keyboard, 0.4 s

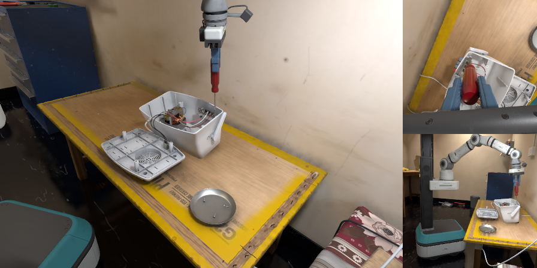R 55 204 742, 10 99 11, -18 12 -98, 25. Base. Camera 528, 2 52 85, 100 -4 0

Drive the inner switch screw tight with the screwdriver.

> a2 r2 s3 i3 e34 j4 x25
